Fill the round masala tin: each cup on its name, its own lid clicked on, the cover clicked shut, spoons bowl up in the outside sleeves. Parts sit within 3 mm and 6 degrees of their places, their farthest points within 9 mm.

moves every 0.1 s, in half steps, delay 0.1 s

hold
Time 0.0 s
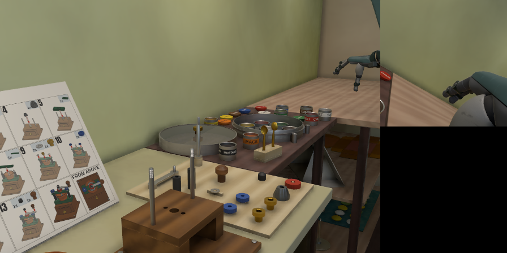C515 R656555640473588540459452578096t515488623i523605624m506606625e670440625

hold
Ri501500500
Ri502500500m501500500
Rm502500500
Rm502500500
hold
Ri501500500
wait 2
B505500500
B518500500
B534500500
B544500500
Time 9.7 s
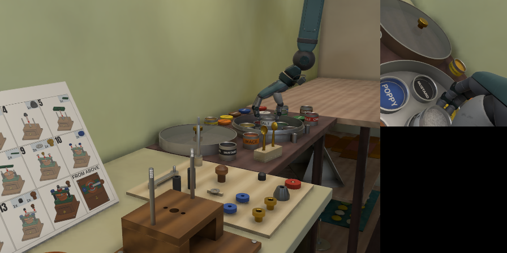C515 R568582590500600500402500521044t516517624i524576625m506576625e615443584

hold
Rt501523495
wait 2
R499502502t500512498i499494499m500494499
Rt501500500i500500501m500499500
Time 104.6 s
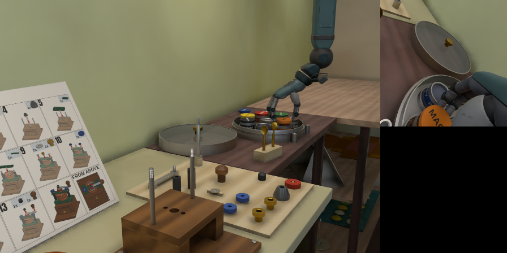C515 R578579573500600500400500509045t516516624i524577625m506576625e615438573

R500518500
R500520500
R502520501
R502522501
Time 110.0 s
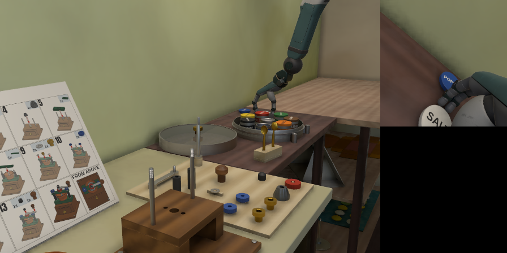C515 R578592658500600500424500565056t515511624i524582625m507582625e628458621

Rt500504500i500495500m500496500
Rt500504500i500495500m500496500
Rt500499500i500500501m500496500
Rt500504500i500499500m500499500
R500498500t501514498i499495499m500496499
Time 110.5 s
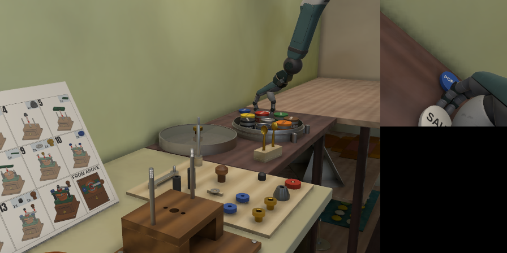C515 R578592658500600500424500565049t515513624i524577625m507578625e628458621

R500484496t502523496i499489498m500492498
R499466488500498500500t502524495i499489498m499490497
R494450466500494500500t502524495i499487498m499488497
R491442440500490500500
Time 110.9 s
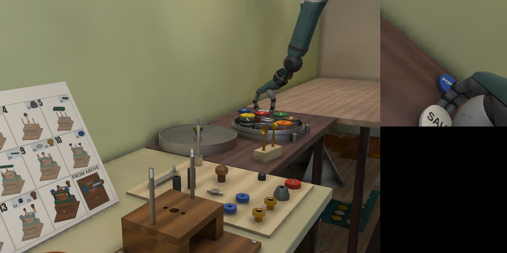C515 R578589657500600500423500564047t515516624i524577625m506578625e628455620

R486446415500484500500m500488497
R483458398500480500500t501524495
R481470388500478500500
R481476384498478499500
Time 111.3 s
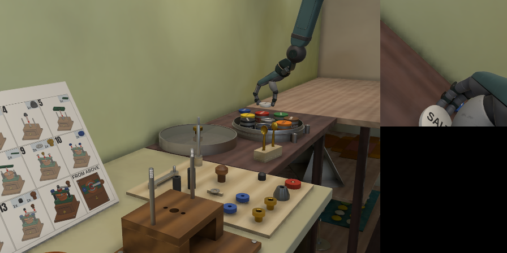C515 R576578642500600500417500556046t515516624i524577625m506577625e627443611

R479482383498478499500
R478486380498476499500
R478490380500474500500
R479494383500474500500
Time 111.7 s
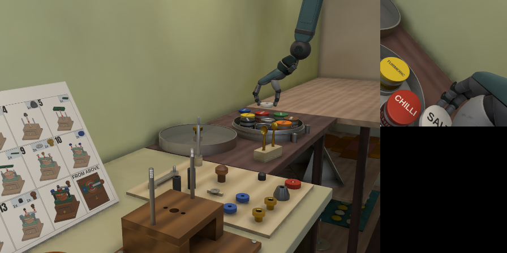C515 R572574618500600500409500542046t515516624i524577625m506577625e623437599

R482502387498476499500
R484510396498478499500
R488520425499484502500
R493524454499492502500
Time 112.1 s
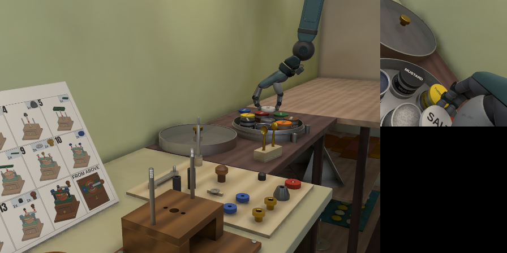C515 R569574596501600500403500525046t515516624i524577625m506577625e619436587

R497518479
R497506492500498500500
hold
R498498499500500500500
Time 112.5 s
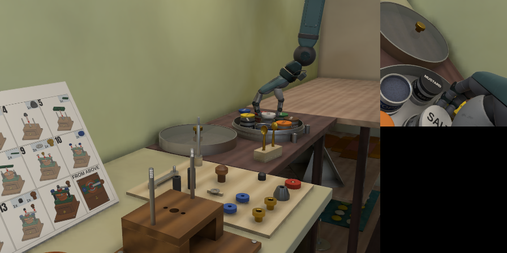C515 R569578590500600500402500521046t515516624i524577625m506577625e616439583

R500500500t503529493i498485497m500486496
R499508502t504539488i498479496m500481494
R499516502t504541487i498479495m500480494
R497516501t504542486i497478495m499479493
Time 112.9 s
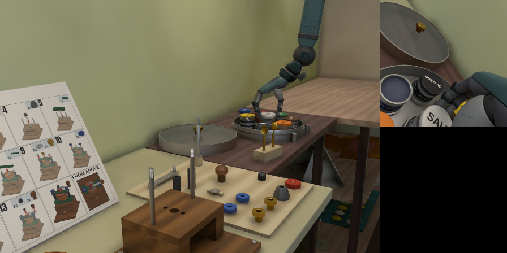C515 R568578590500600500402500521046t515516624i524576625m506577625e616440583

R500514500t505542486
R502516501
R500520500
R500520500
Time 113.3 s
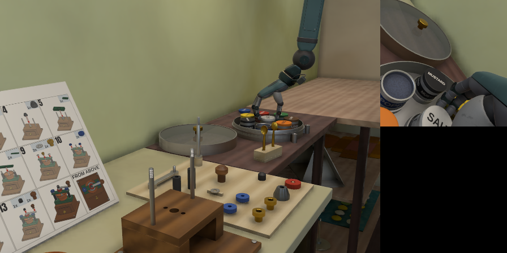C515 R568581590500600500402500521045t515516624i523576625m505576625e615442584

R500522500
R502522501
R502520501
R502508501
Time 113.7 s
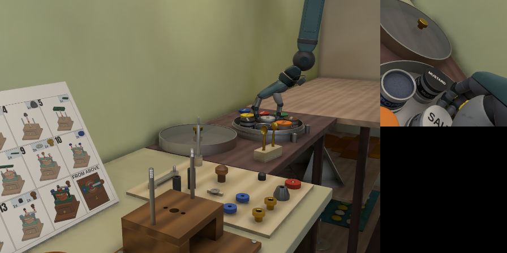C515 R568582590499600500402499521045t515516624i523576625m505576624e614443584

R502498501
R500490500
R500486500
R500486500
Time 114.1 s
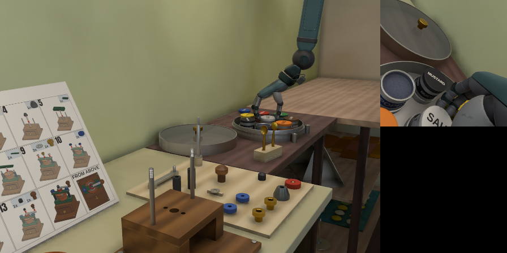C515 R568580590500600500402500521045t515516624i523576625m505576625e615442584

R502494501
hold
hold
hold
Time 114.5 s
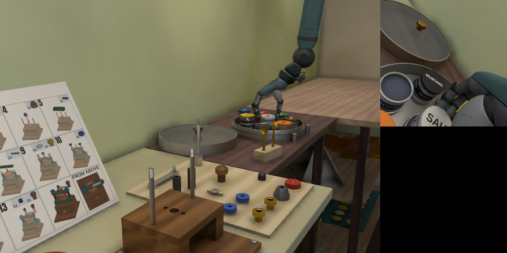C515 R568579590500600500402500521044t516516624i523576625m505575624e616441584

R500508500t502533491i499483497m501485496
R500514500t500511498i500494499m500495499
R500512500t500499500i500501500m500501500
Rt500497500i499503500m499503500
Rt500496500i499505500m500505500
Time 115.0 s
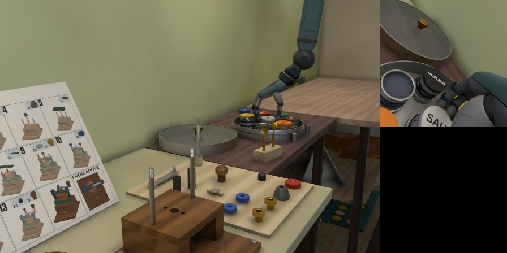C515 R568581590500600500402500521047t515515624i524576625m505576625e615442584

R499500502t500492500i499510500m501510500
R499486506500502500500t500493500i500508500m501508500
R498474517500504500500t500497500i500503500m501503500
R495470547500510500500t500501500
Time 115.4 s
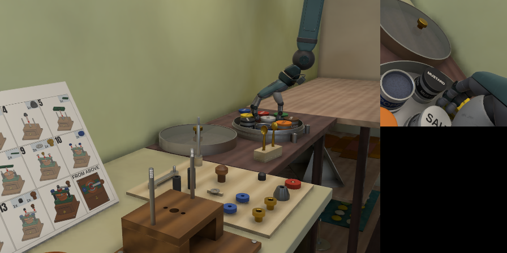C515 R568580591500600500402500522062t515508624i523585626m505585625e615442584

R494474577500516500500
R491484600500520500500
R490494611500522500500
R491504614500522500500
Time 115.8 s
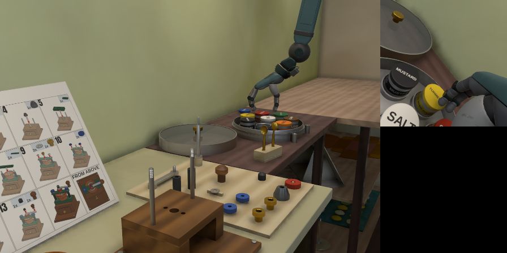C515 R566575604500600500405500531061t515508624i523585625m506584625e619438591

R490508615500520500500
R489512617500520500500
R492512616500518500500
R492512616502518501500
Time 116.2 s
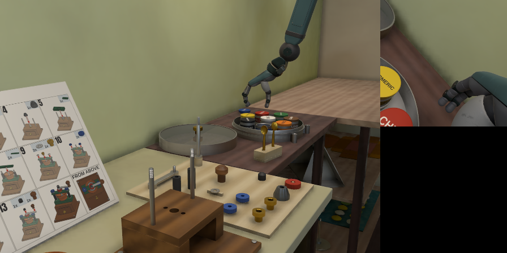C515 R563577627500600499411500545061t515509624i523584625m506584625e621443602

R492514616502516501500
R490516615500516500500
R491518614500516500500
R492522607502514501500
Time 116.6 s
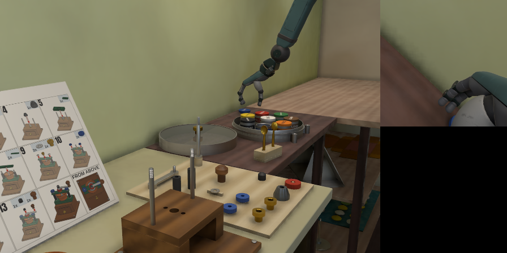C515 R561580650500600499417501556061t515509624i523584625m506584625e624451612

R494526595502512501500
R495528569502508501500
R499526542
R500516518502502501500
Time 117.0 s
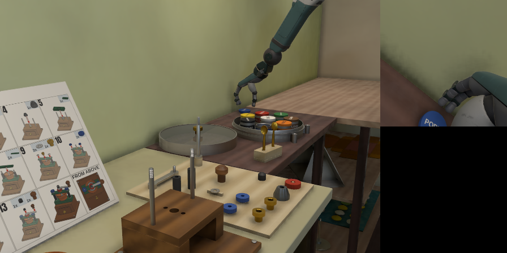C515 R558585669500600499422501563061t515509624i523584625m506584625e626463620

hold
hold
hold
R501510503
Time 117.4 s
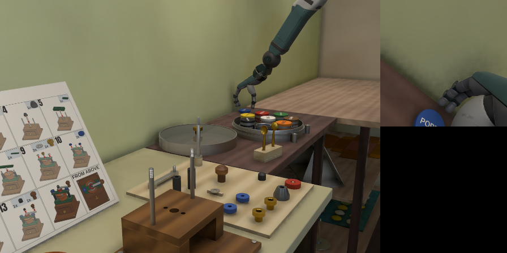C515 R558587671500600500423500563061t515509624i523584625m506584625e626466621

R500520504
R499524502
R500520500
R501512498
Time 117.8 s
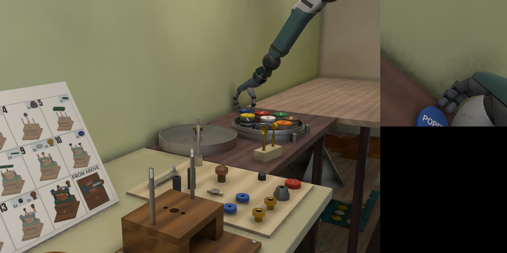C515 R558590672500600500423500563061t515509624i523584625m506584625e626469621

hold
hold
R500502500t500505500i501495500m501495500
hold
Rt500505500i500495500
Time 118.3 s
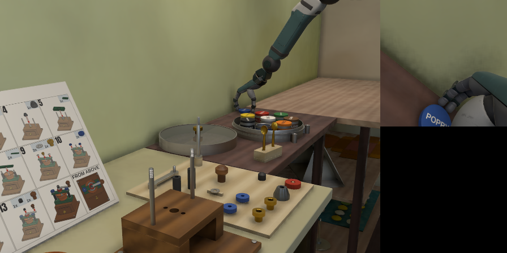C515 R558592672500600500423500563060t516509624i523584625m506584625e626471621

Rt500504500i500495500m500495500
Rt499504500i500495500
Rt499499500i500495500m500496500
Rt500504500i500498500m500499500
